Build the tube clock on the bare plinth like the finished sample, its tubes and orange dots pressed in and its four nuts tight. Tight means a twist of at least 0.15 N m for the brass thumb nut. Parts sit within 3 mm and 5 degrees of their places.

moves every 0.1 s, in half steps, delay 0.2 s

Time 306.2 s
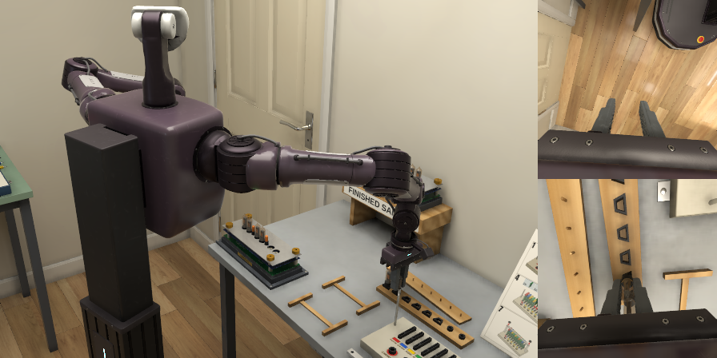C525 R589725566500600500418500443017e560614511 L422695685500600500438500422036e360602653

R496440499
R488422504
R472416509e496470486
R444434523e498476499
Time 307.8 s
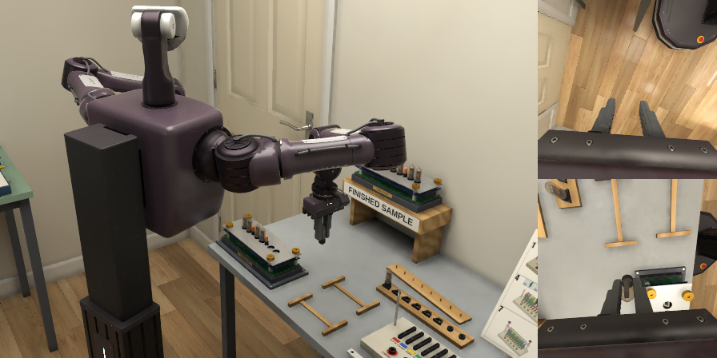C525 R535699590500600500418500443017e559604526 L422695685500600500438500422036e360602653

R406500540e473498586
R415514535e468510584
R429530529
R459546516
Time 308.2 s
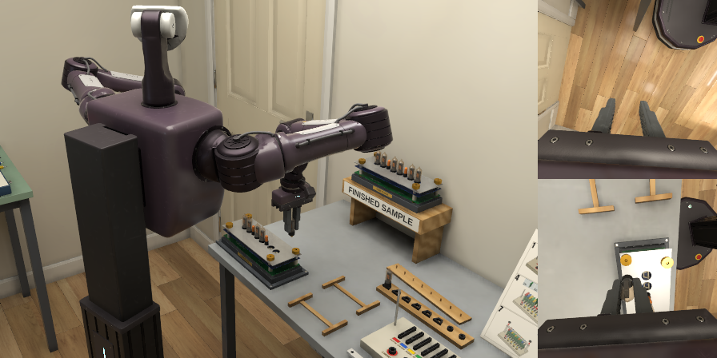C525 R514699600500600499418500443017e554602545 L422695685500600500438500422036e360602653

R488550504
R501532496
hold
hold
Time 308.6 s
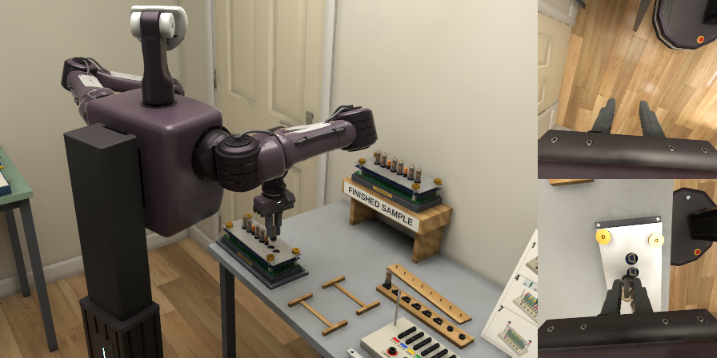C525 R504708604500600499418500443017e550607556 L422695685500600500438500422036e360602653

R501498498
hold
hold
R503498497
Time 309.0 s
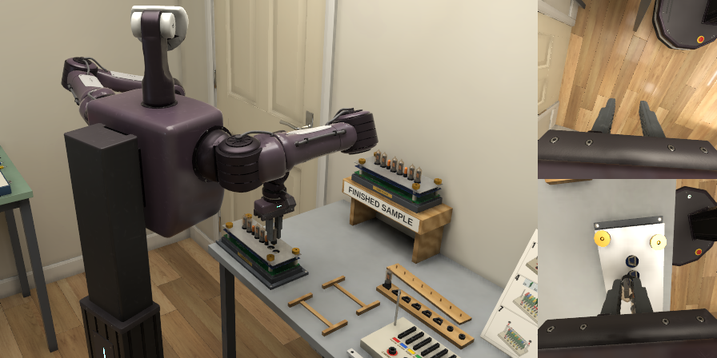C525 R504709604500600500418500443017e550608556 L422695685500600500438500422036e360602653

R504498495
hold
hold
hold
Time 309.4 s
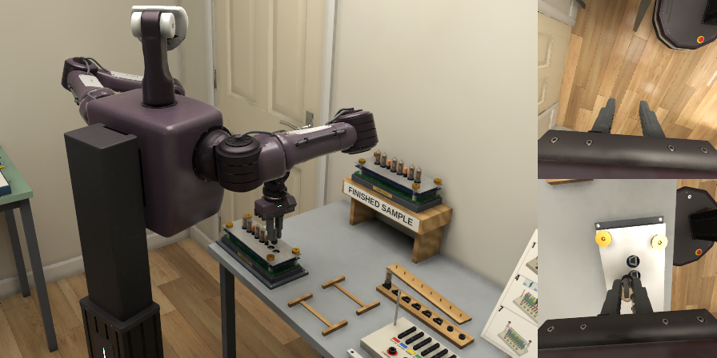C525 R505709604500600500418500443017e550608555 L422695685500600500438500422036e360602653

R496500494
R491502490
R487502489500498500500
R489504490
R494506494
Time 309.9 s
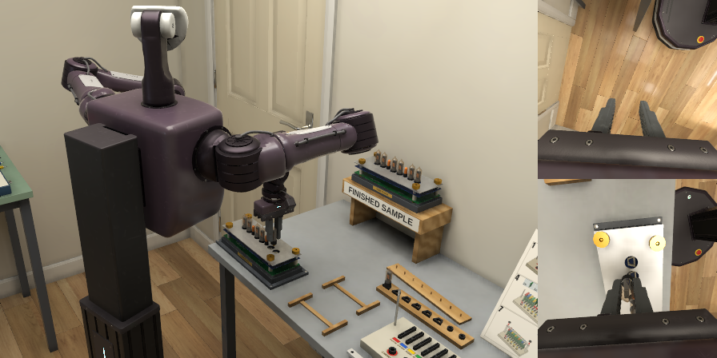C525 R504710603500600500418500443017e550608555 L422695685500600500438500422036e360602653

R499508496
R501508496
R501506498
R499506497
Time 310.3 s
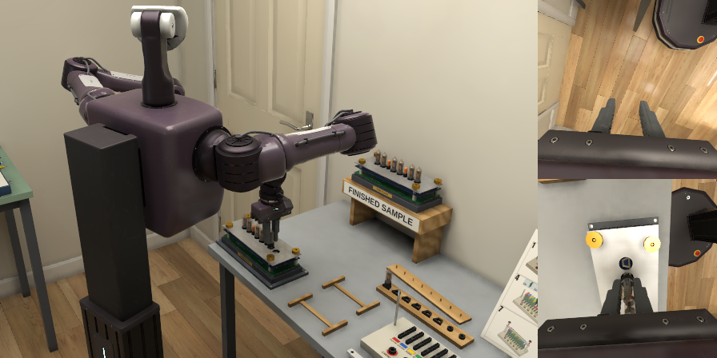C525 R502711602500600499418500442017e550609556 L422695685500600500438500422036e360602653

R499506497
R499506497
R501504498
R501502496
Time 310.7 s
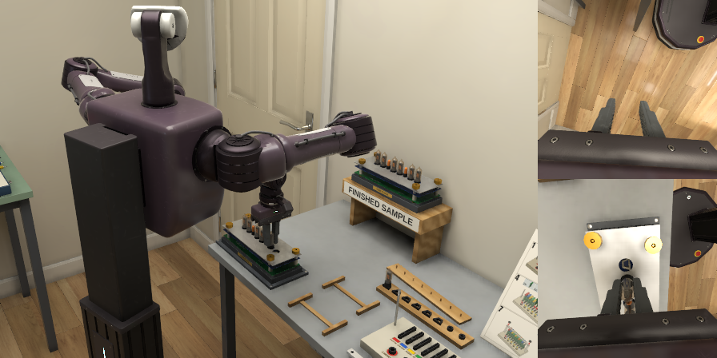C525 R502713602500600499418500442017e550611556 L422695685500600500438500422036e360602653

hold
hold
R501506496
R501512496
R501514496
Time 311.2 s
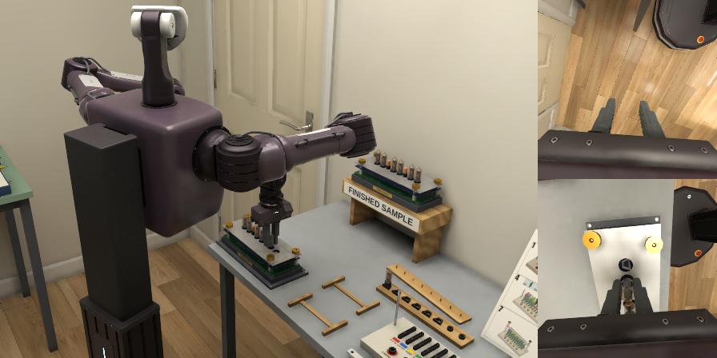C525 R502713602500600500418500442017e550611556 L422695685500600500438500422036e360602653

R501520496
hold
hold
R501508496
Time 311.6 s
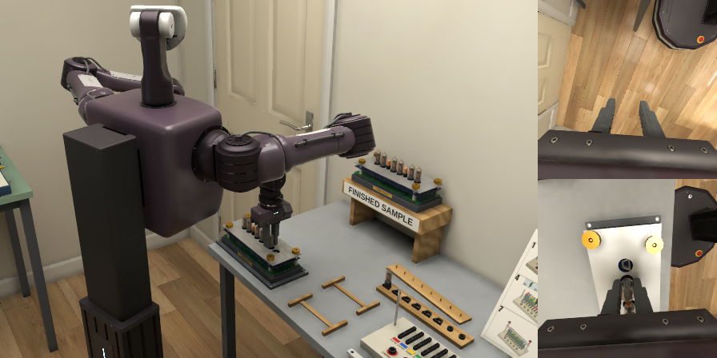C525 R502714602500600500418500442017e549612557 L422695685500600500438500422036e360601653

R501498496e499492502 Le504498501
R501496496
hold
hold
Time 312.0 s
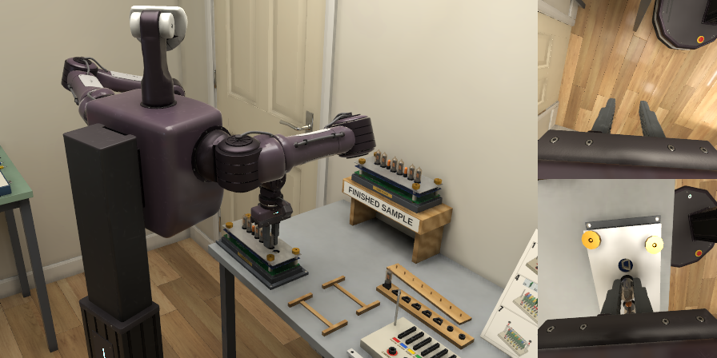C525 R502714602500600500418500442017e549611557 L422696685500600500438500422036e361601653

hold
hold
R501496496500500500517
R501498496
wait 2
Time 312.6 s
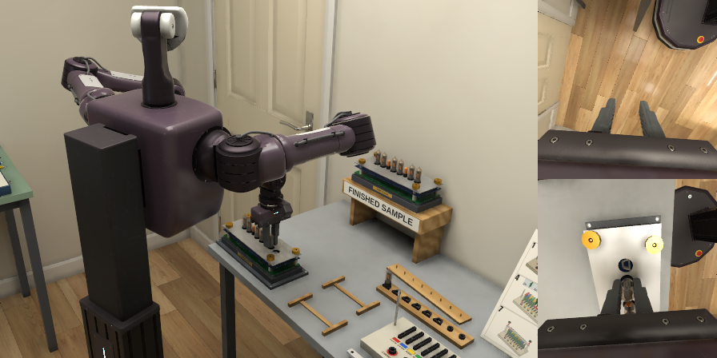C525 R502714602500600500418500442017e549611557 L422695685500600500438500422036e360601653

hold
hold
hold
hold
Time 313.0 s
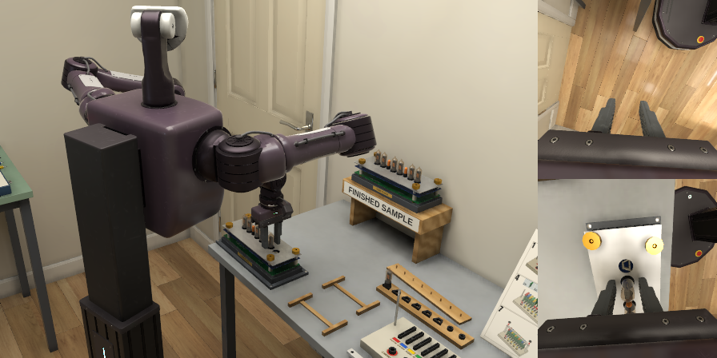C525 R502714602500600500418500442034e549610557 L422695685500600500438500422036e360601653

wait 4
R499472496
R502446494
R520436490
R544438481
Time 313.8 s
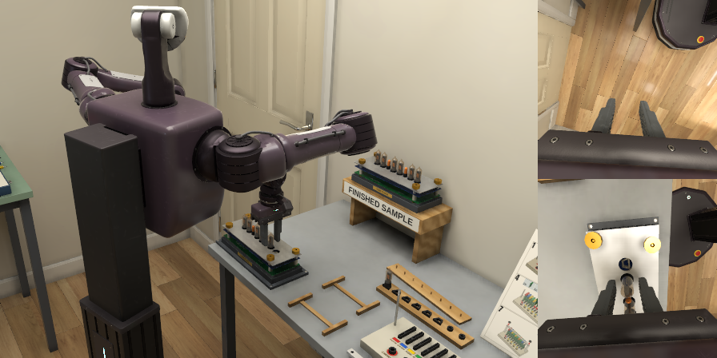C525 R502710602500600500418500442034e550609556 L422695685500600500438500422036e360601653

R570462473
R587490466e526488429
R598506461e523494425
R597510463e517498430
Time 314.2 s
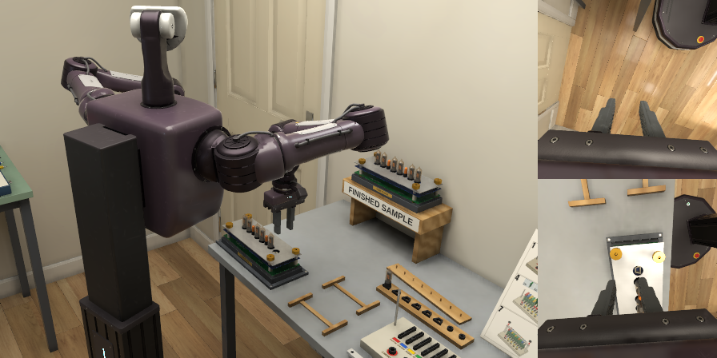C525 R514700598500600500418500442034e554603546 L422695685500600500438500422036e360601653

R595510462
R595508462
R595508462
R595508462
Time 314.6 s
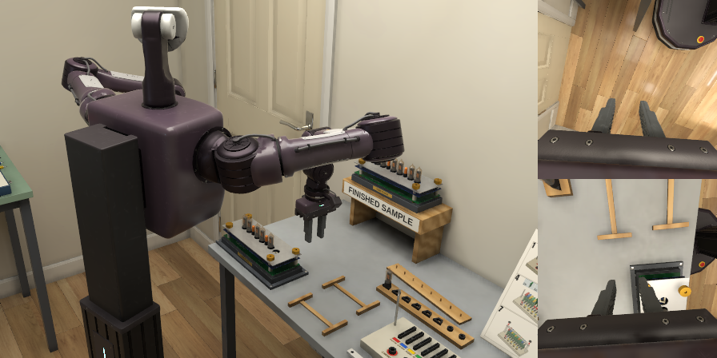C525 R535702590500600500418500442034e559602529 L422695685500600500438500422036e360602653

R596508465e501500458
R594510464e500500468
R594510464e500504475 Le505504504
R595510462500502500500e499506483
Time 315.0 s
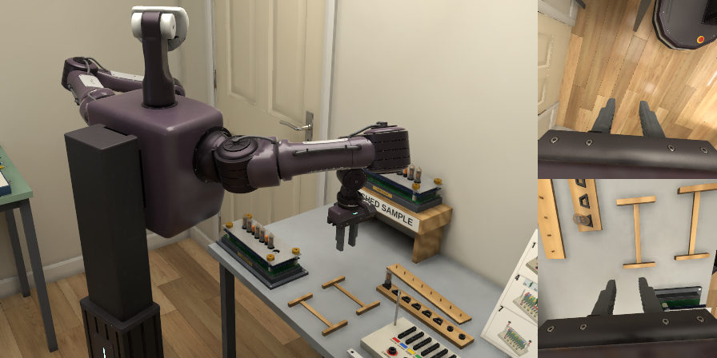C525 R557704583500600500418500442034e560603516 L422695685500600500438500422036e360602653

R595512462e499504489
R587516466e501514496
R558528477e503526503
R527536488
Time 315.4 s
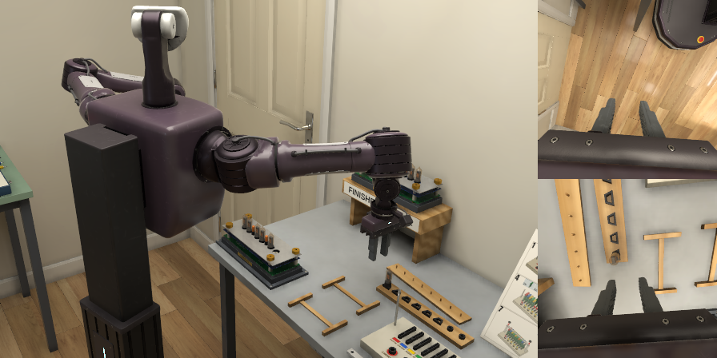C525 R578707575499600500418499443034e559604511 L422695685500600500438500422036e360602653

R508524496
hold
hold
R499498497
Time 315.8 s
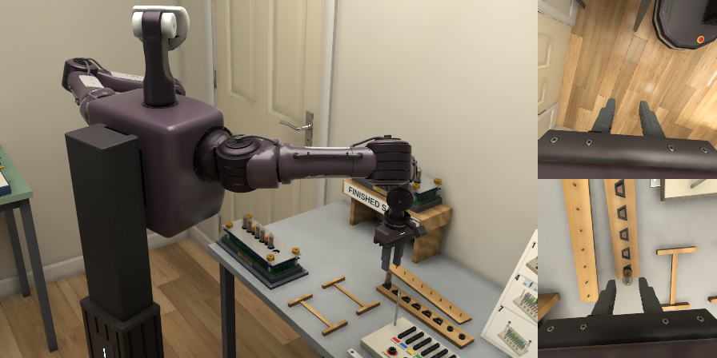C525 R585713573499600500418499443034e560609512 L422695685500600500438500422036e360602653

R499502497
R498514499
R496526499
R496534499
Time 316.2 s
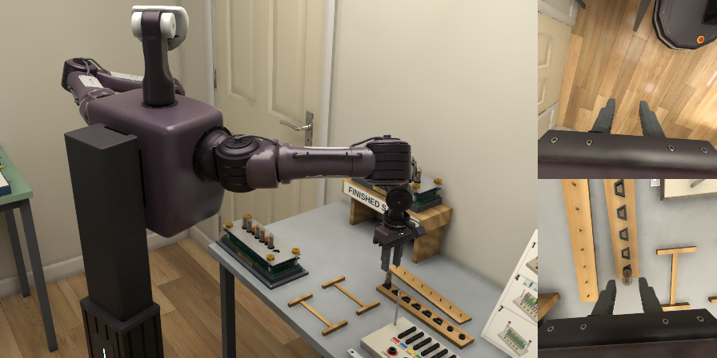C525 R584713573500600500418500443034e560609512 L422695685500600500438500422036e360602653

R497536501
R498534499
R499528497
R499516497
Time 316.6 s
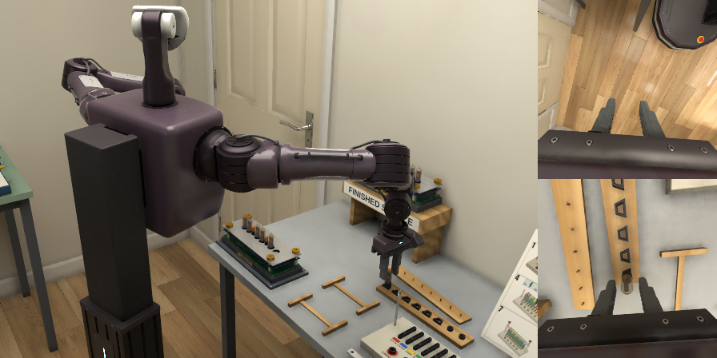C525 R584721573500600500418499443034e560612514 L422695685500600500438500422036e360602653

R498506499
R498500499
hold
R499498497501500498474
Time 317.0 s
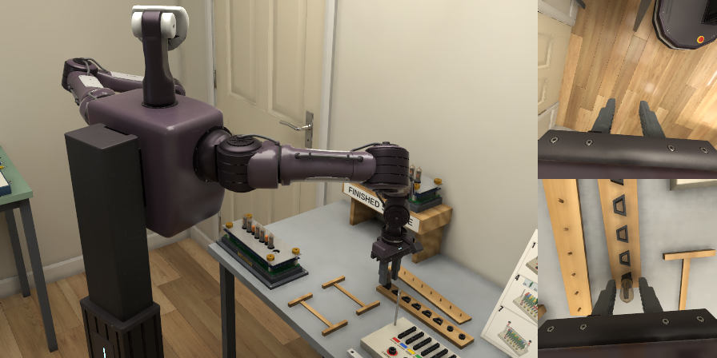C525 R584725573500600500418500443034e560614515 L422695685500600500438500422036e360602653

hold
hold
hold
hold
hold
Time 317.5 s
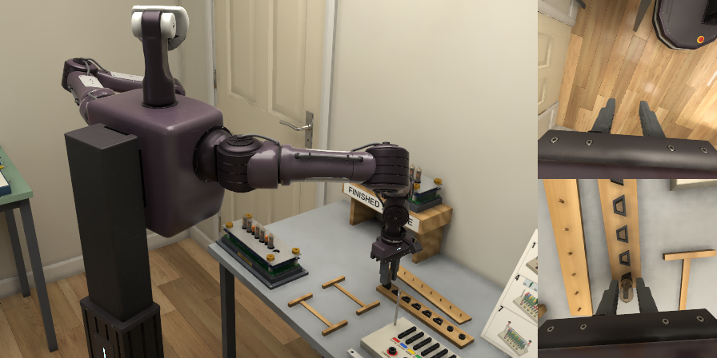C525 R584724573500600500418500443018e560614515 L422695685500600500438500422036e360602653

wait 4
R498498499
hold
hold
R498498499
hold
R498496499
R499484497
R496472499
R482460504
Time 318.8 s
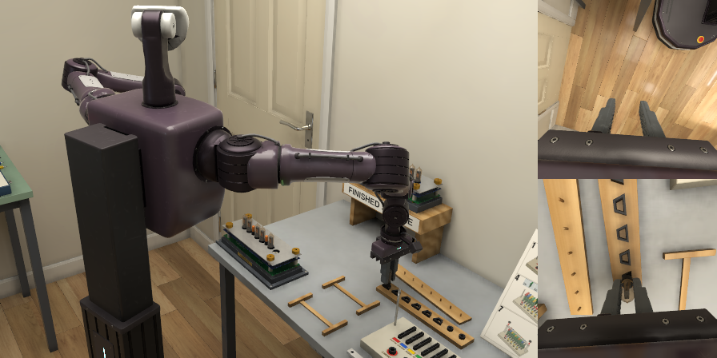C525 R584724573500600500418500443017e560614515 L422695685500600500438500422036e360602653

R461452510
R434454520e499478504
R413460528499500502500
R403466533
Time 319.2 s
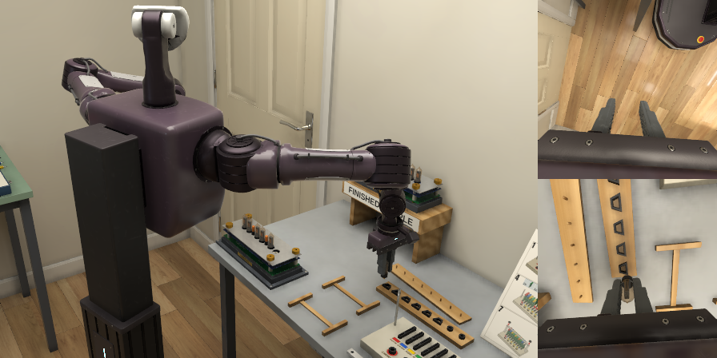C525 R580716575501600500418501443017e560611512 L422695685500600500438500422036e360602653

R400470534
R401470532
R401470530
R401470532e497484552
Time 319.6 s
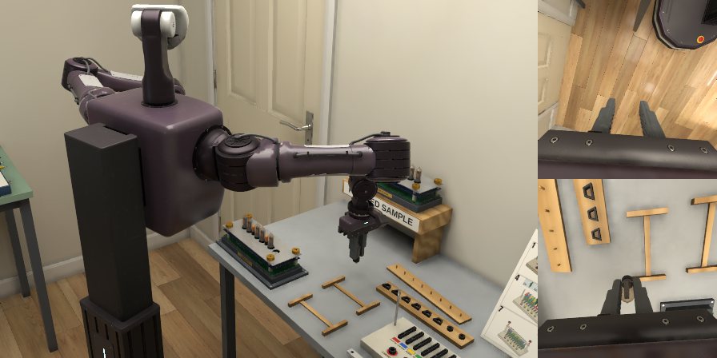C525 R559708582500600500418500443017e560608514 L422695685500600500438500422036e360602653

R401470532
R401470532500498500500
R401470532e489478570
R401472530e480466580
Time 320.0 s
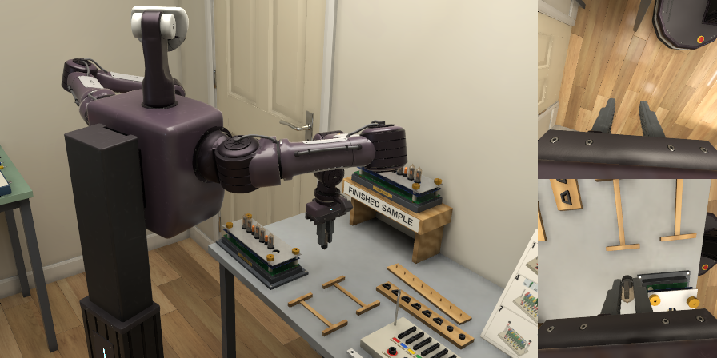C525 R537702589500600500418500443017e560605524 L422695685500600500438500422036e360603653

R406478529e475476580
R423510523e479504569
R446544516e483528558
R475562506e489536539
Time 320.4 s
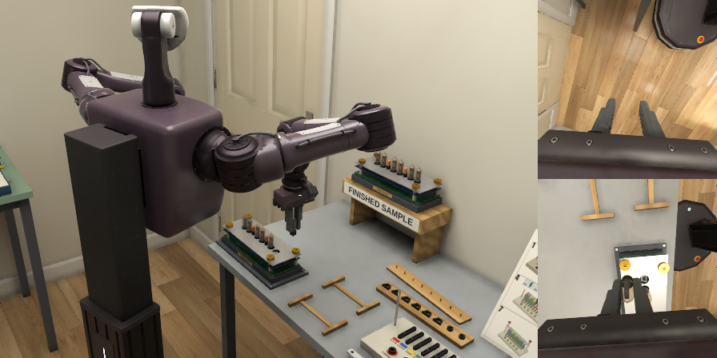C525 R515696596501600500418500442017e555600541 L422695685500600500438500422036e360602653

R496560501
R501536496
hold
hold
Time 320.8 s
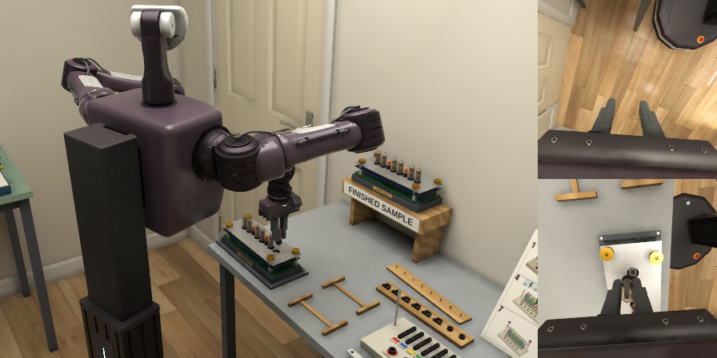C525 R508708599500600500418500442017e553606550 L422695685500600500438500422036e360602653

R501498498
R501500498
R496500492
R491500489
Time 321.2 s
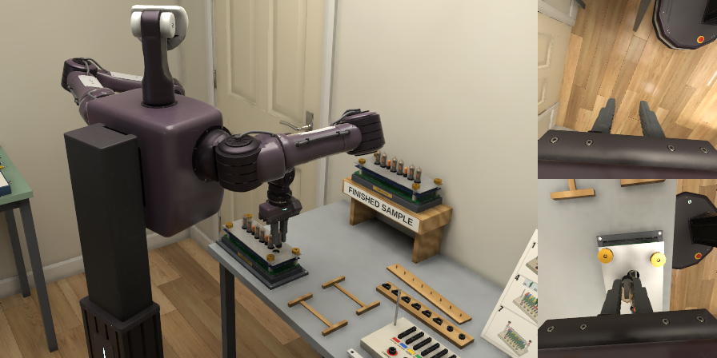C525 R508709598500600500418500442017e553607550 L422695685500600500438500422036e360602653

R491502489
R491504490
R494506494
R497506495
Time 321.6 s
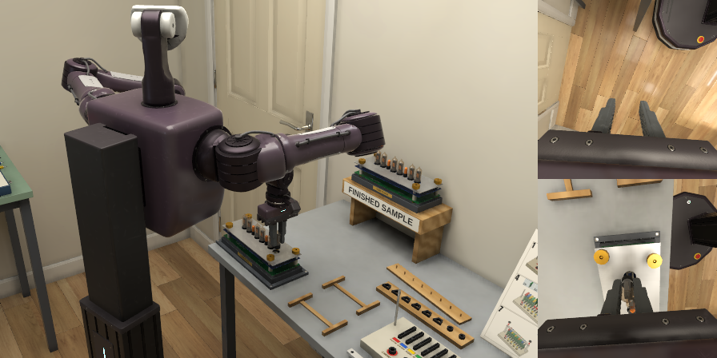C525 R507710597500600500418500442017e553607550 L422695685500600500438500422036e360602653

R501508498
R501508498
R501506498
R501504498
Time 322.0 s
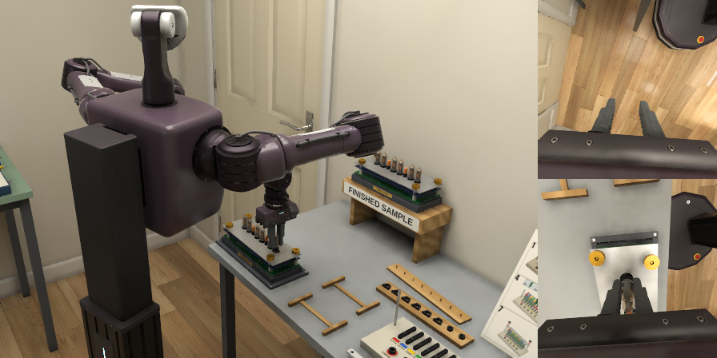C525 R506711597500600500418500442017e553609550 L422695685500600500438500422036e360602653

R499504497
R499506497
hold
hold
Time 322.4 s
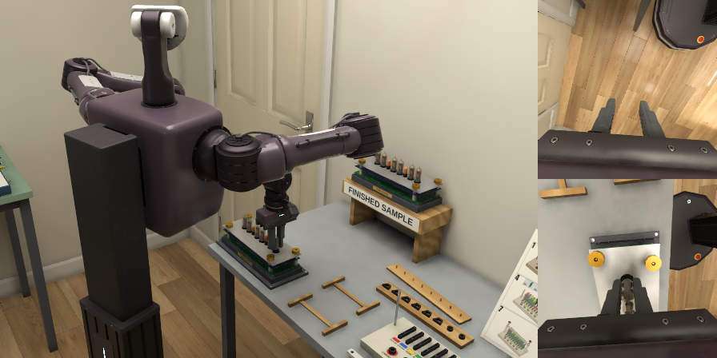C525 R506713597500600500418500442017e553609551 L422695685500600500438500422036e360602653

hold
hold
R499504497
R499510497
R499514497
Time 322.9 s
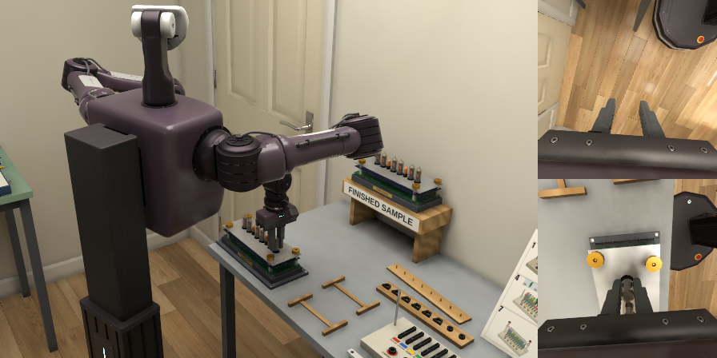C525 R506713597500600500418500442017e552610551 L422695685500600500438500422036e360602653

R499520497
hold
R499516497
R499506497
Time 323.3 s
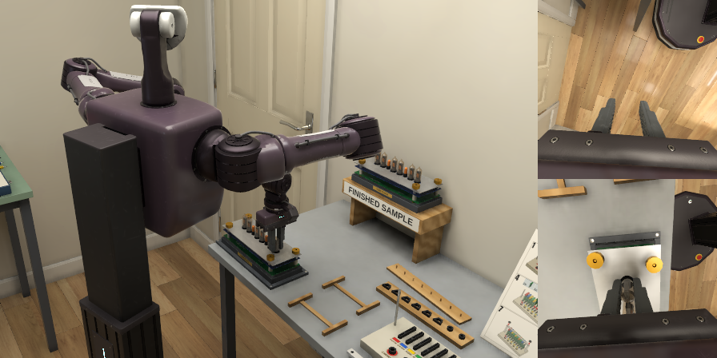C525 R506714597500600500418500442017e552610551 L422695684500600500438500422036e360602653

R499496497
R499494497
hold
hold
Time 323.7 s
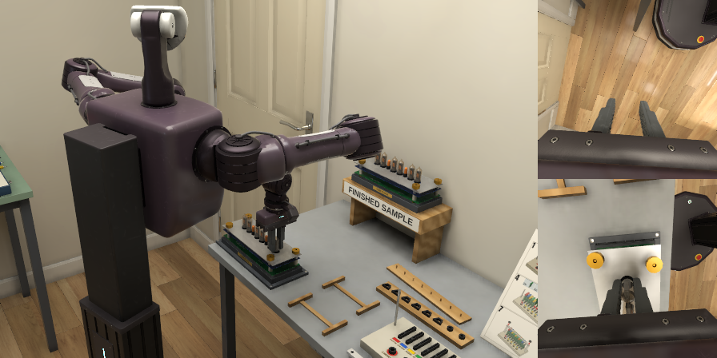C525 R506714597500600500418500442017e553610551 L422696685500600500438500422036e360602653

hold
hold
R499496497500500500517
R499498497
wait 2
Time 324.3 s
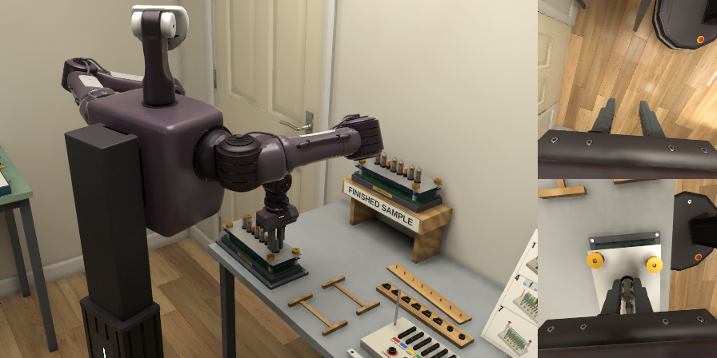C525 R506714597500600500418500442017e552610551 L422695685500600500438500422036e360602653

hold
hold
hold
hold
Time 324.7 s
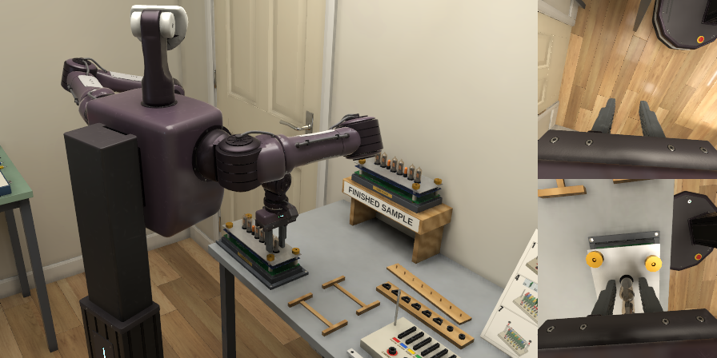C525 R506714597500600500418500442034e552610551 L422695685500600500438500422036e360602653

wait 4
R501500496
hold
hold
hold
R501476498
R501450496e503466491
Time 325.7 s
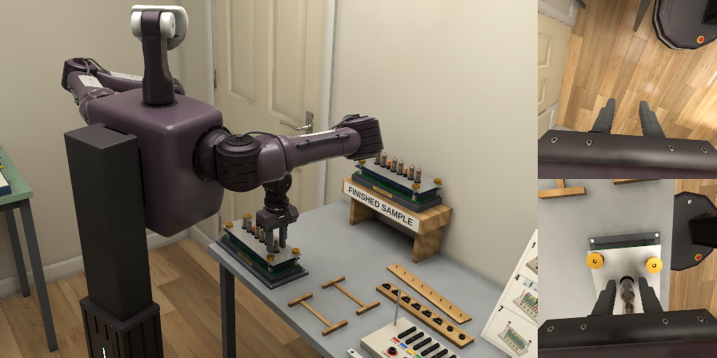C525 R506714596500600500418500442034e553610551 L422695685500600500438500422036e360602653

R508432490
R520424479
R538434462
R555448445e518458415
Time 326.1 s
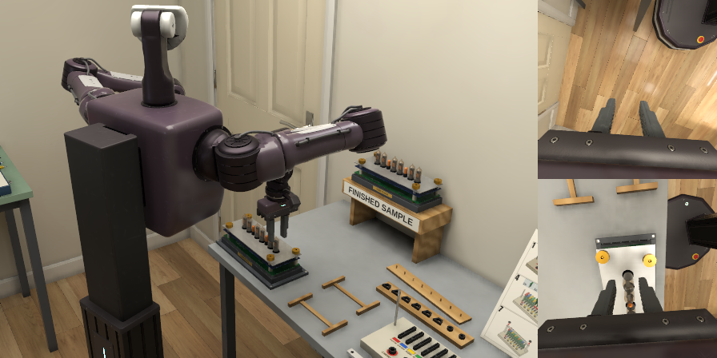C525 R507703595500600500418500442034e553604548 L422695685500600500438500422036e360602653

R563460437499500502500e513458405
R563466439e509476404
R551472450500500500500e507492418
R538478462
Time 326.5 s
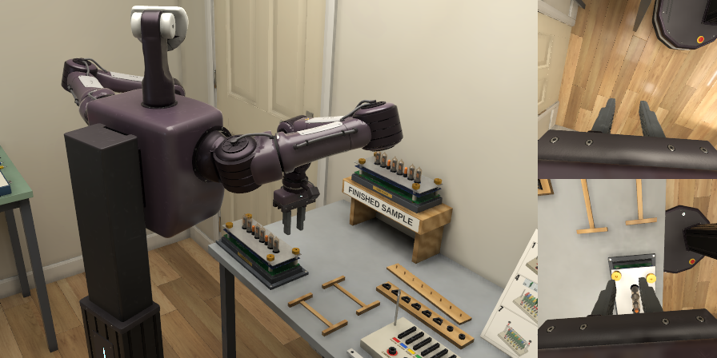C525 R520691584500600500418500442034e557596530 L422695685500600500438500422036e360602653

R522488478
hold
hold
hold
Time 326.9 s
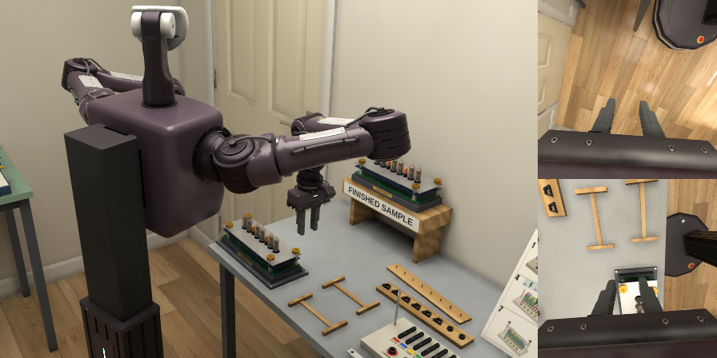C525 R527688577500600500418500442034e558595515 L422695685500600500438500422036e360602653

hold
hold
hold
hold
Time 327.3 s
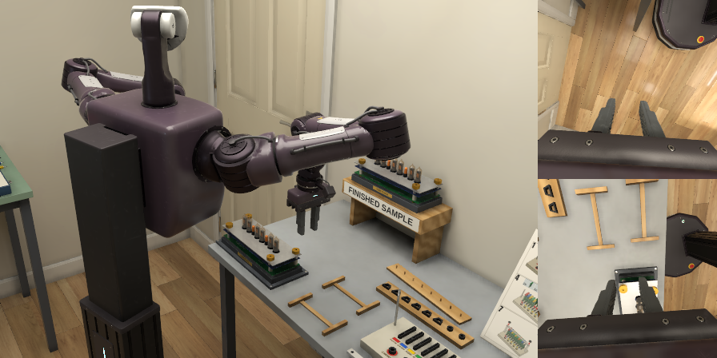C525 R527688578500600500418500442034e558595515 L422695685500600500438500422036e360602653

hold
hold
hold
hold
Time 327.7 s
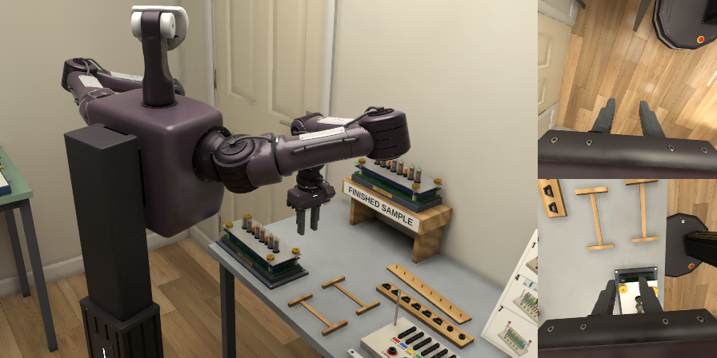C525 R527688578500600500418500442034e558595515 L422695685500600500438500422036e360602653

hold
hold
hold
hold
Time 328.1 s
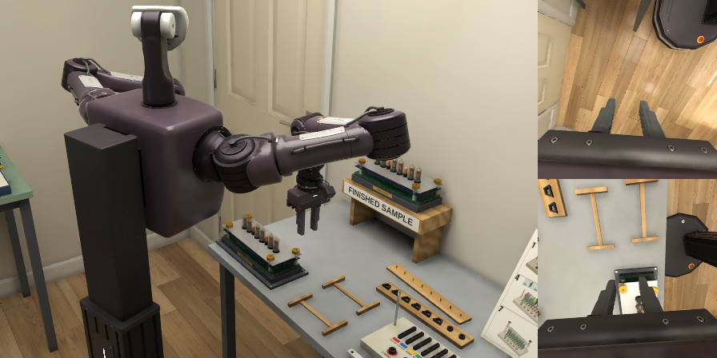C525 R527688578500600500418500442034e558595515 L422695685500600500438500422036e360602653

done
